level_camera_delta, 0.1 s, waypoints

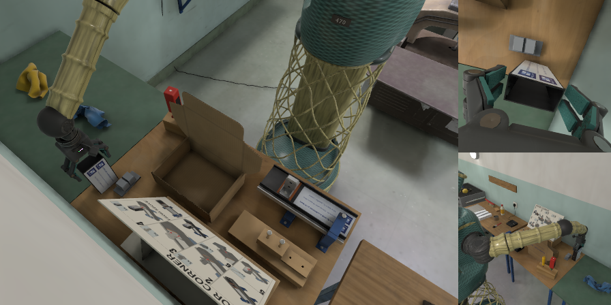R -460 842 486, 0 100 1, -63 1 -77, 104. Base. Camera 988, 0 84 54, 100 0 0

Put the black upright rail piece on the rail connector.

R500513500499501499500 B500500500
